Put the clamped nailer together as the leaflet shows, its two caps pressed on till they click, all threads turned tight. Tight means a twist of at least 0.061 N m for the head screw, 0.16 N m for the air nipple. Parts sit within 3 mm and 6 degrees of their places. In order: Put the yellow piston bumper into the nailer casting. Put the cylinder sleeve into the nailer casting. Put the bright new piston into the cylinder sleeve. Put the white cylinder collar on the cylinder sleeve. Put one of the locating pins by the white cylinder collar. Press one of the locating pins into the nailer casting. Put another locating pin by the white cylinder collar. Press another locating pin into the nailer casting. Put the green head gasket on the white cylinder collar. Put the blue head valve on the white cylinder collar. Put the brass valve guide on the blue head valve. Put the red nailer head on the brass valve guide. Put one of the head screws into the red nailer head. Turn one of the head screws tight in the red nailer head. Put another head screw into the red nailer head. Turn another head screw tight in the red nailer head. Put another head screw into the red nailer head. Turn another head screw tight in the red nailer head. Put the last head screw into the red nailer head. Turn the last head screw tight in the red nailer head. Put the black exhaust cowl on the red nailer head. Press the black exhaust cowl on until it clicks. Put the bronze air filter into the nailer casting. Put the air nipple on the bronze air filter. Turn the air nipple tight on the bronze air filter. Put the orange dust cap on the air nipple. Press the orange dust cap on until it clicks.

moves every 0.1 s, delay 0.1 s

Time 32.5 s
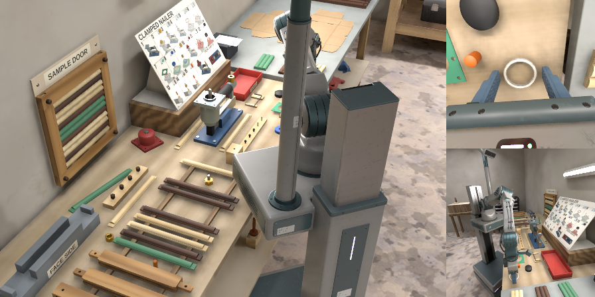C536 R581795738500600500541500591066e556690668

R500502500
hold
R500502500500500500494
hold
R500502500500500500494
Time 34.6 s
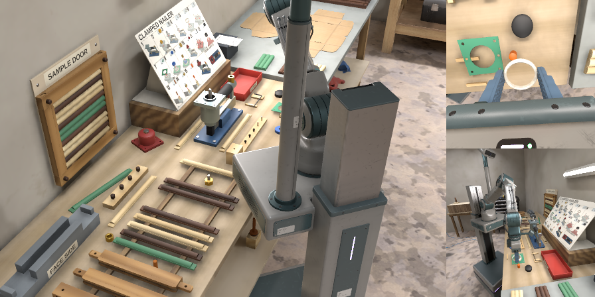C536 R568773727500600501541500591052e546670658

R457480467e472471469
R457481467e473474468
R457480467e476475467
R458480466e480476466
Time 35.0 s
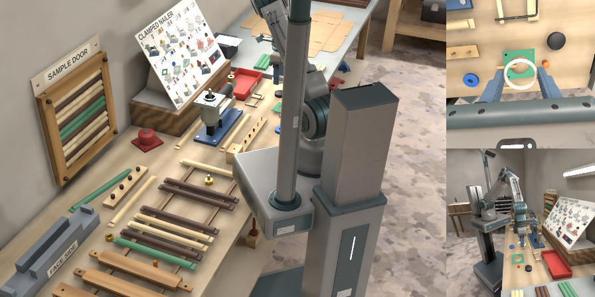C536 R548763711500600500541500591052e532654641

R458480467e482477465
R457480467e484479465
R457480467e486481464
R458480467e488483464
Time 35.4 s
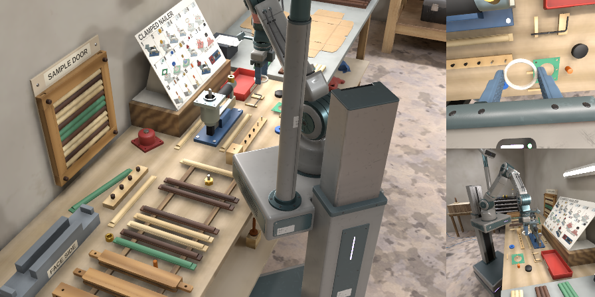C536 R532756699500600500541500591052e527647630

R458480467e490484465
R457480467e492485465
R457481467e494487466
R457482466e495489468
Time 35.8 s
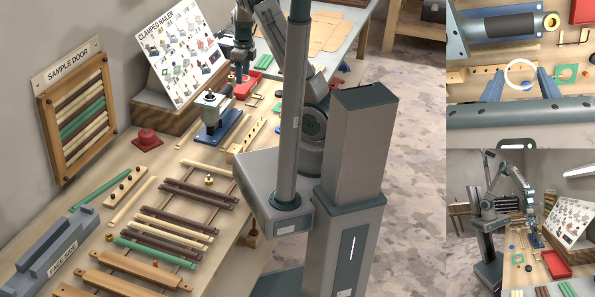C536 R514747685500600500541500591052e523640614

R457485466e495491470
R456489466e493494473
R457500467
R461511470
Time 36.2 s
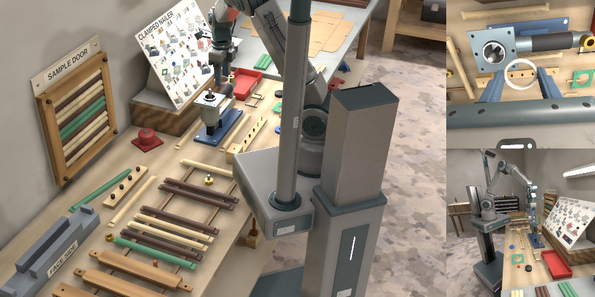C536 R494742669500600500541500591052e519636599

R476522481
R491525494
R500518500
hold
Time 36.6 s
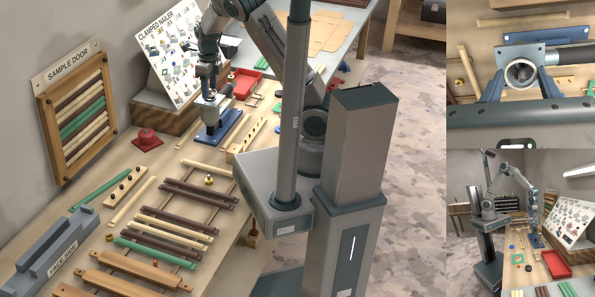C536 R488751664500600500541500591052e515639599

R501500500
hold
hold
hold
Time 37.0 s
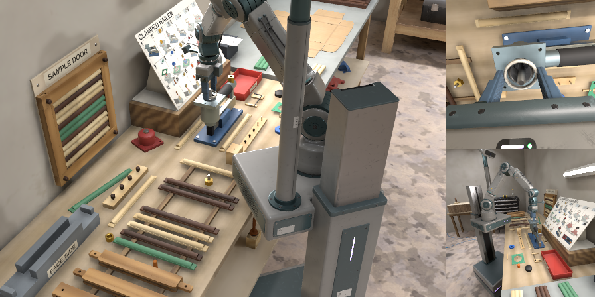C536 R488751664500600500541500591052e514639599

R500501500
R500502500
R500503500
hold
R501502499
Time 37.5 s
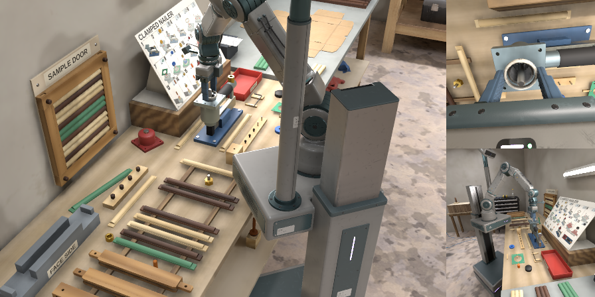C536 R488752664500600500541500591052e514639600

R500502499
R500503500
hold
hold
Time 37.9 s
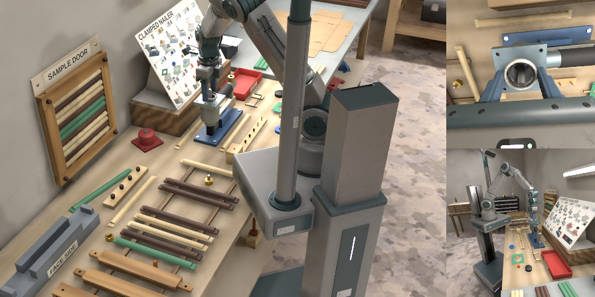C536 R488753664500600500541500591052e514640600

hold
R500502500
R500505500
hold
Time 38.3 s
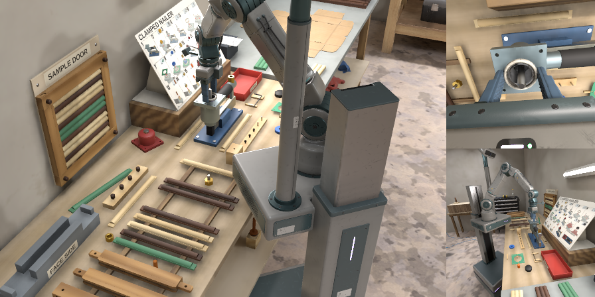C536 R488754664500600500541500591052e514640600

hold
R500500500
hold
R500500500500500500511
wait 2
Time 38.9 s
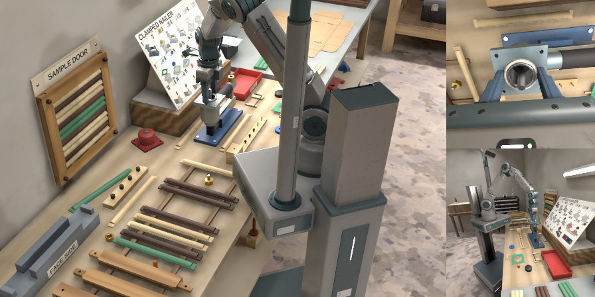C536 R488754664500600500541500591054e513640600

hold
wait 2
R500493500
R500485500
R500477500e507492490
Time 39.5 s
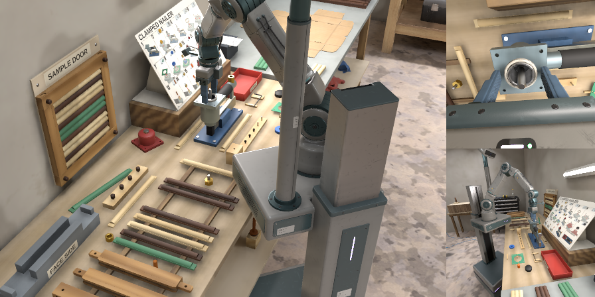C536 R488752664500600500541500591063e514640600

R504473501500500500477
R518475506
R535481512500500500474
R545494515
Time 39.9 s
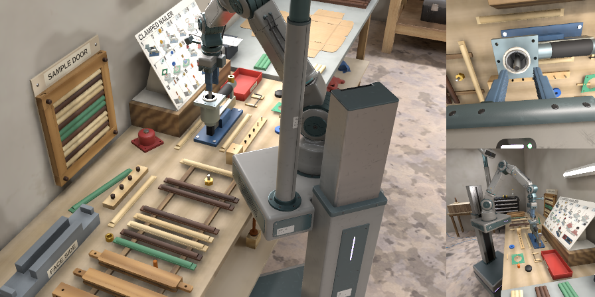C536 R493742665500600500541500591026e519636597

R546507515
R543520514e504503517
R540529513
R534537511
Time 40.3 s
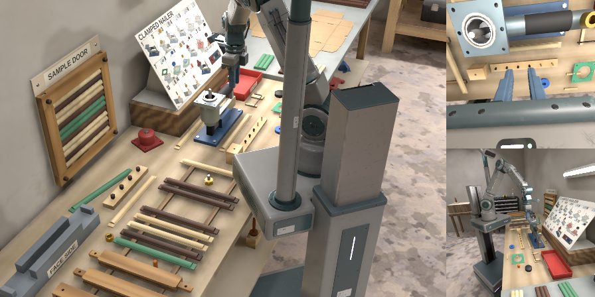C536 R511747672500600500541500591022e525634602

R530542510
R528543510
R527544509
R525544508e499522535
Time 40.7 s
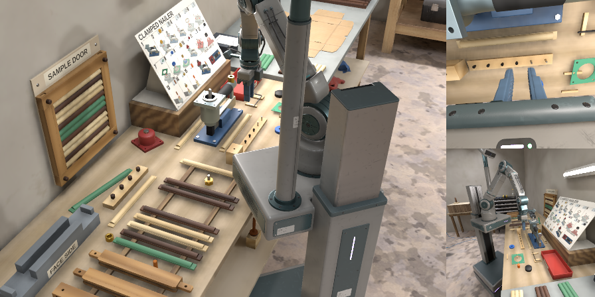C536 R524764676500600500541500591022e524640615

R522544507
R515539504
R508531502
R503517501
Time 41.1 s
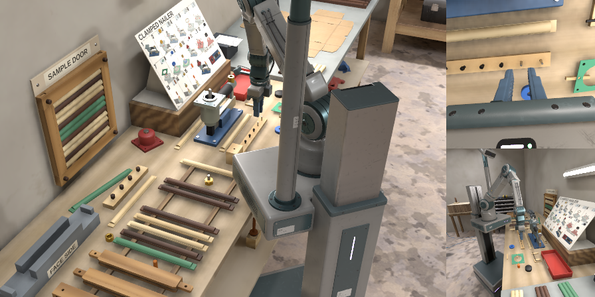C536 R532782678500600500541500591022e524649629

hold
R500500500
hold
R500501500
R499506500
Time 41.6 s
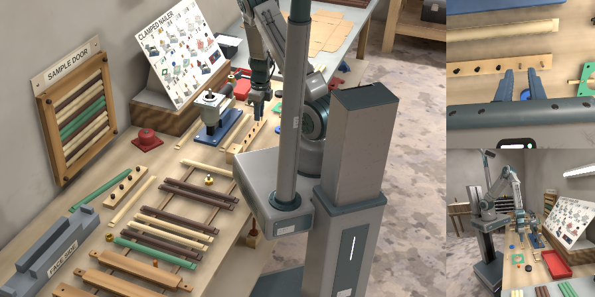C536 R532784679500600500541500591022e524651633

R498512500500500500497
R499514500
R500512500
R500506500
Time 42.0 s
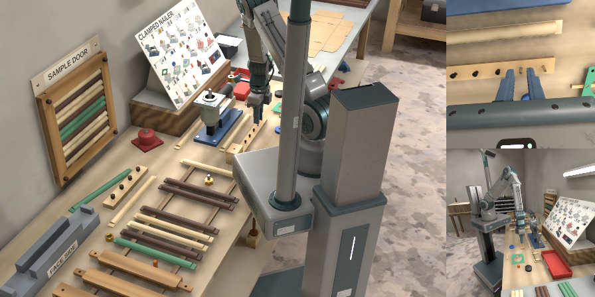C536 R532788679500600500541500591019e524654635

hold
R500500500
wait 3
R500500500500500500481
hold
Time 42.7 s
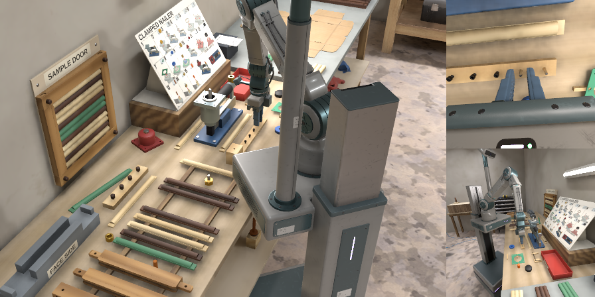C536 R532790679500600500541500591019e524655636

hold
hold
hold
hold
R500491500
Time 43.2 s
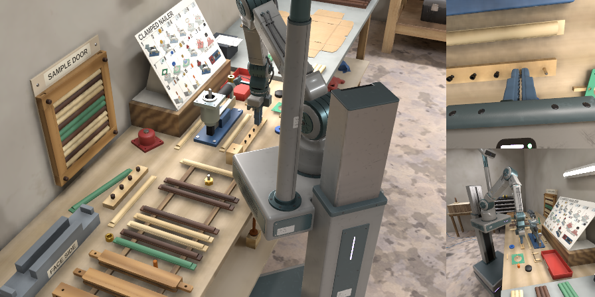C536 R532790679500600500541500591004e524655636

R500482500
R500473500e498485482
R499467499e497482477
R489459498
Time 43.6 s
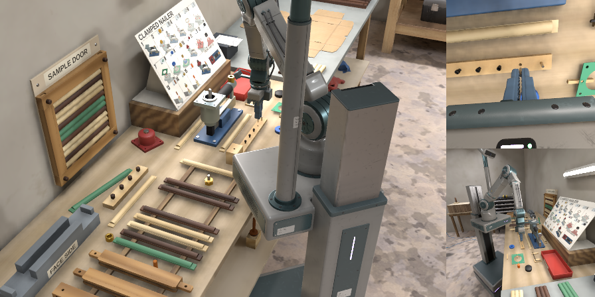C536 R531780679500600500541500591004e524649629

R478454496
R470454496
R466456495
R463458495
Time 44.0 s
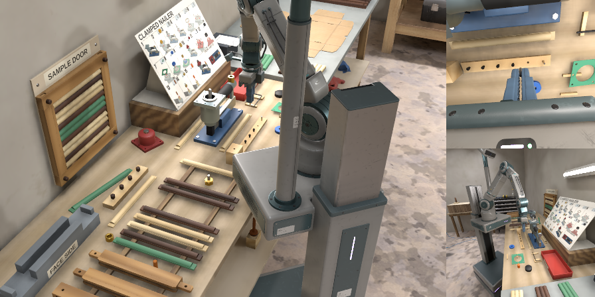C536 R522763677500600500541500591004e523642618

R461459494e495489470
R460460493e495492473
R458463493
R456472494
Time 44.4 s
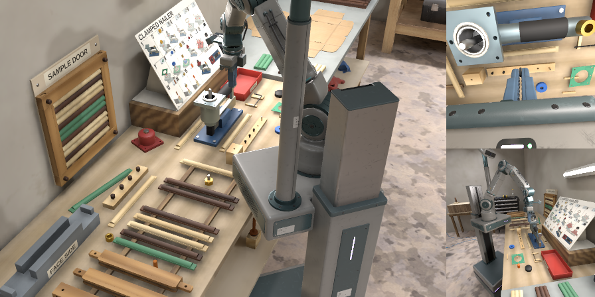C536 R506746674500600500541500591004e521637605

R458484494
R472503495
R490517498
R500520500
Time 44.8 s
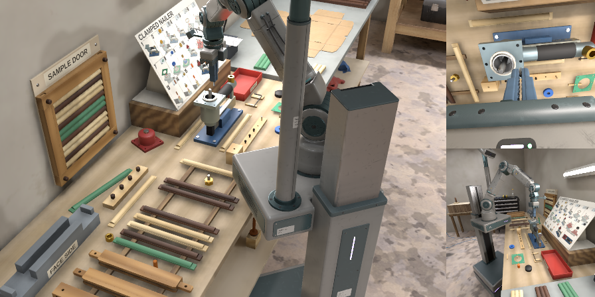C536 R491742672500600500541500591004e518637601

R501515501
R500508500
hold
hold
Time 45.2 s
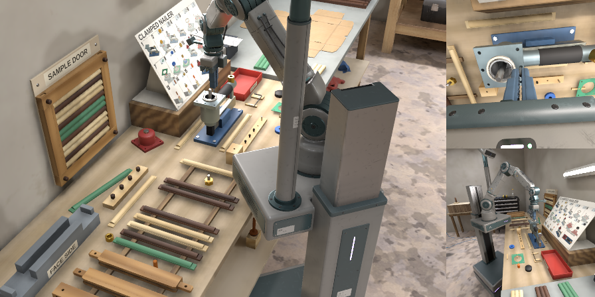C536 R492748672500600500541500591004e516640603

hold
R500501500
R500502501
R500503501
R500503500
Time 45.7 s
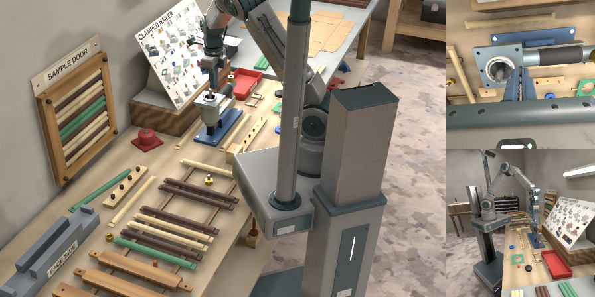C536 R492748672500600500541500591004e515640604

hold
R501502500e496502499
R501504500
R500505500
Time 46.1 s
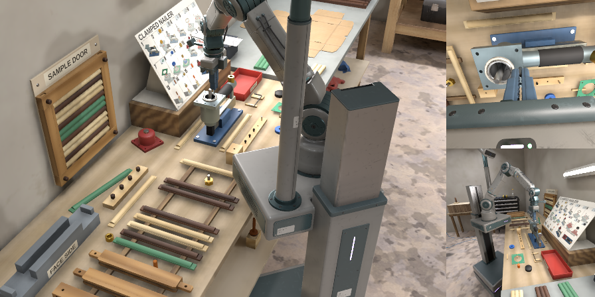C536 R492749672500600500541500591004e514640604

R500504500
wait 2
R500505500
R500507499
hold
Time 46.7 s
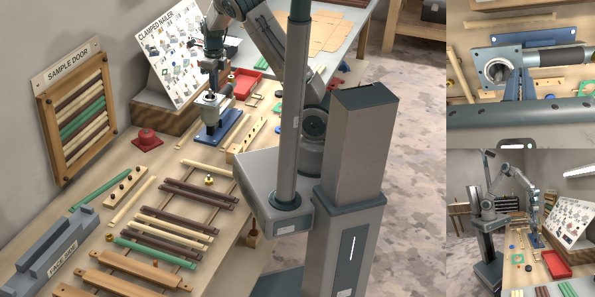C536 R492750672500600500541500591004e514641604

hold
hold
R500503500500500500511
R500499500
R500492500
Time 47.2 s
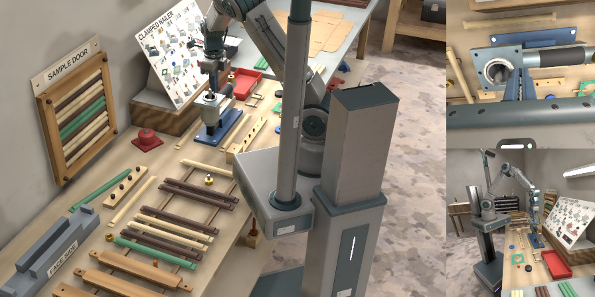C536 R492750672500600500541500591012e514641604

R501484500
R501488500
hold
R500500500
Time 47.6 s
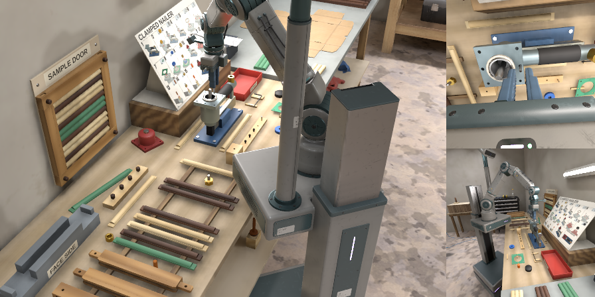C536 R492746672500600501541500591015e516639603

R500500500500500500486
hold
hold
hold
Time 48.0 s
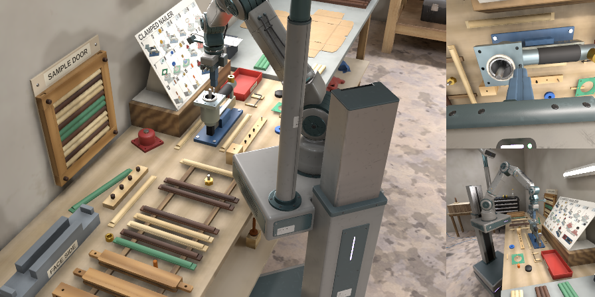C536 R492746672500600500541500591000e516639603

R500501500
R500505500
R500510500
R501512499
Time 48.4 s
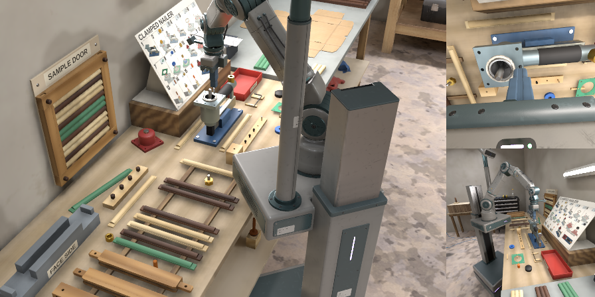C536 R492748672500600500541500591000e515640603

R501511499
hold
R500509500499500499500
hold
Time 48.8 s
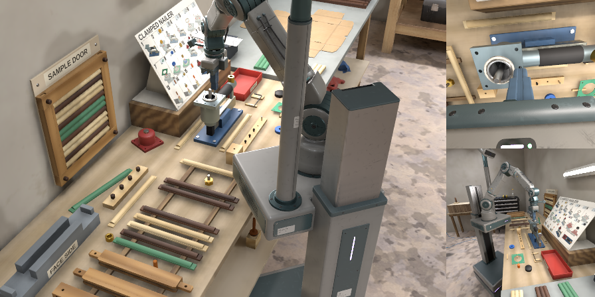C536 R492749672500600501541499591000e515640604

hold
hold
R499509499
R498511500
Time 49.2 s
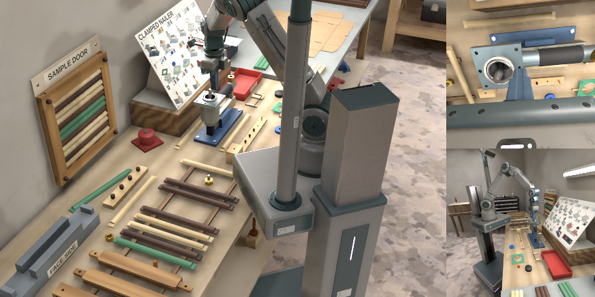C536 R492749672500600500541500591000e514640604

hold
R499510499
hold
hold
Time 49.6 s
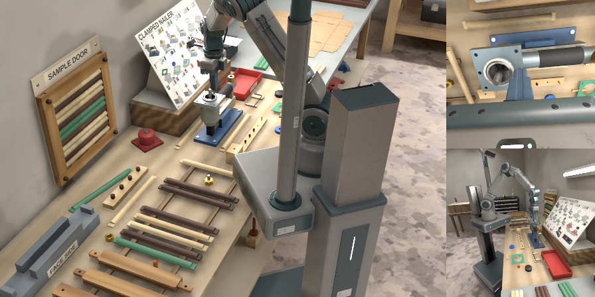C536 R492750672500600501541499591000e514641604

R500509499
R500511499
R500513498
R500514498
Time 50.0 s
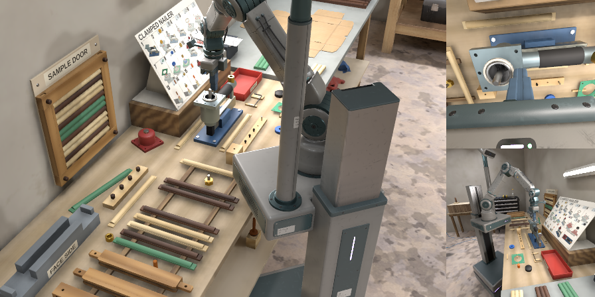C536 R492750672500600501541499591000e514641604

R501513498
R501513498
hold
hold
R500505498
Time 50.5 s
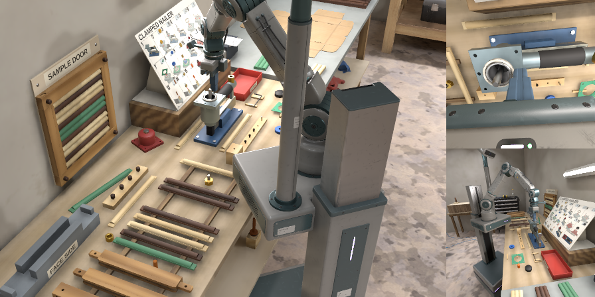C536 R492751672499600501541499591000e514641604

R501497499
R500487499
R503478501500500500515e507492493
R520483507e510492499
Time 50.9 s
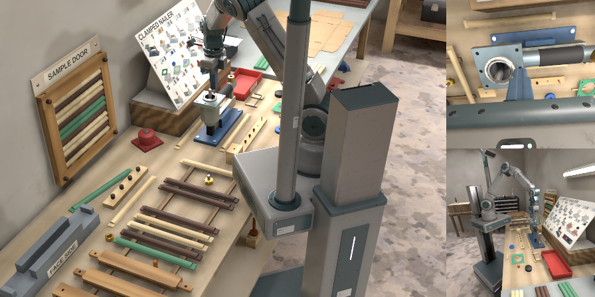C536 R492748672500600500541500591000e515640604

R538497514500500500516e513495508
R547514517e511500518
R545526516e507505524
R542534514e504510528
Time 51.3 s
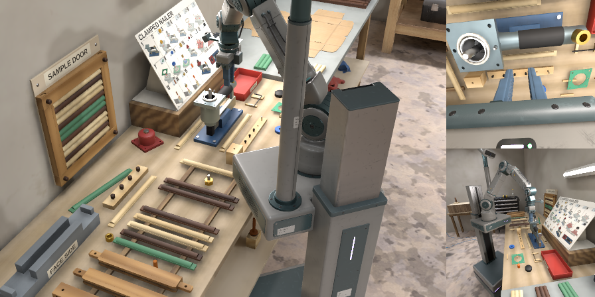C536 R509750678500600500541500591023e520639609

R540537514e504513531
R540539514e504516534
R538540513e506517535
R536542512e508520537
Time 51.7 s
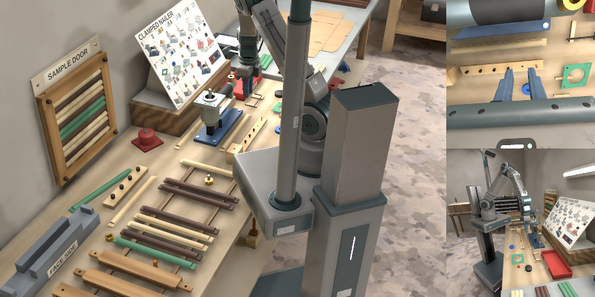C536 R526766684500600500541500591023e522645623

R532543511e509522536
R523539508e507522531
R512532504e505518523
R504518501e502510513
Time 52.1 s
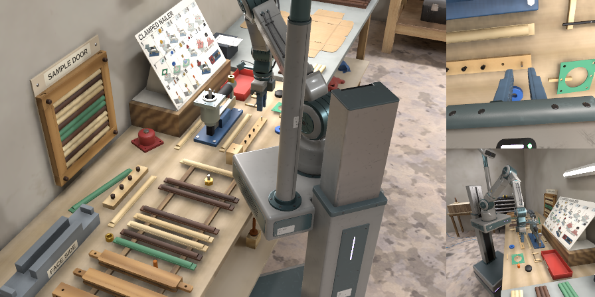C536 R535781688500600500541500591023e525652634

R501507500e500504505
Re500501500
R500500500
hold
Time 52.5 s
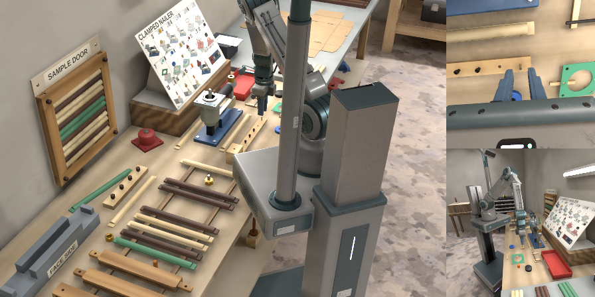C536 R536784688500600500541500591023e525655637

R500500500
R500506500
R500513500500500500497
R500515500
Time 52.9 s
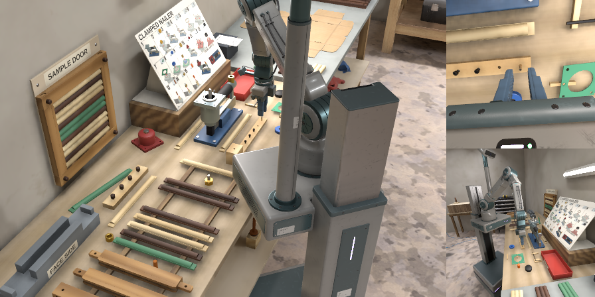C536 R536786688500600500541500591023e525655637

R499512500
R500506500
R500502500
hold
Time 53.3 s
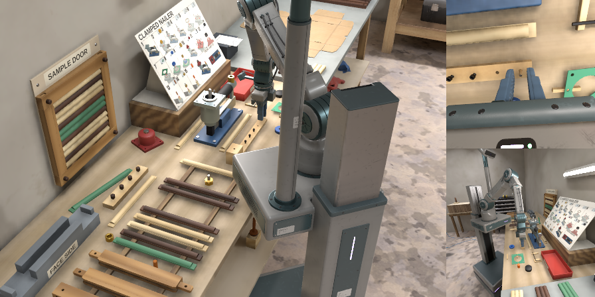C536 R536790688500600500541500591020e525658640

hold
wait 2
R500500500500500500481
hold
hold
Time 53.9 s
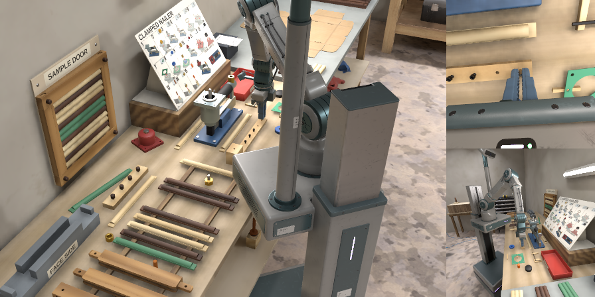C536 R536790688500600500541500591004e525658640

hold
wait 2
R500492500
R500482500
R500472500
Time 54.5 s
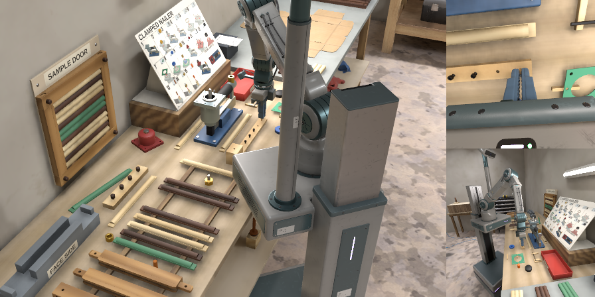C536 R536787688500600500541500591004e525656638

R499466499e499481480
R491460494e496477472
R482455488e494475465
R475455484e494475461
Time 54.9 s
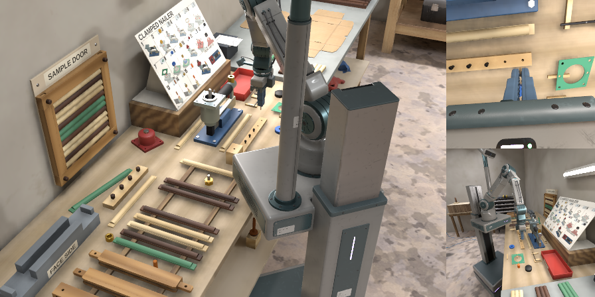C536 R533773686500600500541500591004e525649631

R471457482e497477461
R469458482e499479462
R469459481e501481463
R468461480e503483465
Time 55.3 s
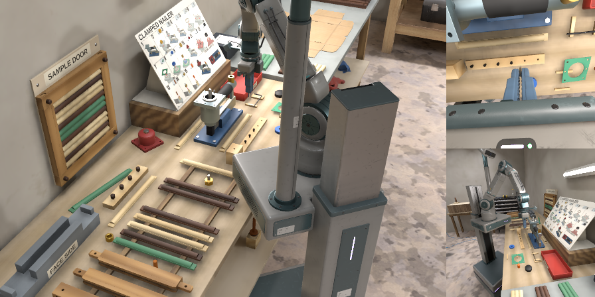C536 R521754679500600501541499591004e524639614

R466463479e505485467
R463466478e505488470
R460471476e503491474
R458480474e498495477
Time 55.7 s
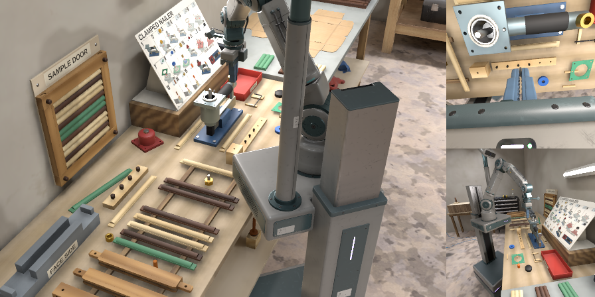C536 R507739670500600501541499591004e526633600

R456490473e493499481
R456504473e487504486
R460515476e482508491
R476522486e483510498
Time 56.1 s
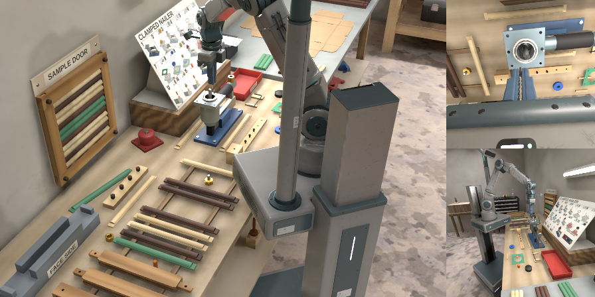C536 R489737658501600500541499591004e523632592

R492525495e487509504
R500521500e491507506
R501515500e493505505
R501508500e496503502
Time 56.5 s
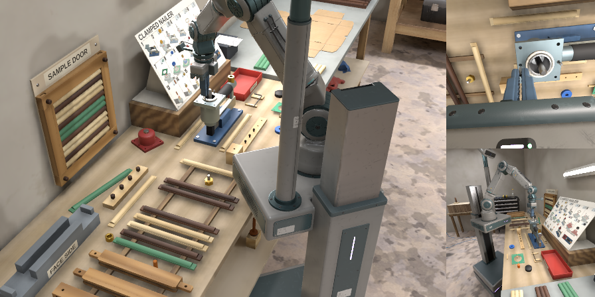C536 R484746656500600500541500591004e517636592

R501503500
hold
hold
R500500500
R500502500
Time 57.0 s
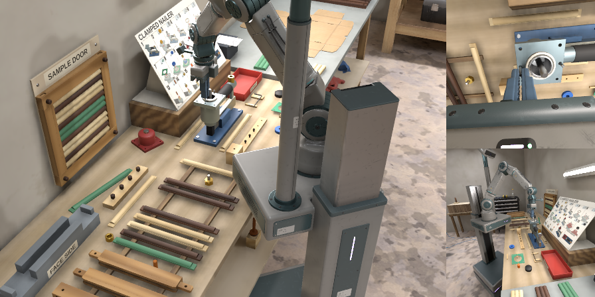C536 R484748656500600500541500591004e516636593

hold
R500503500
hold
R501502500
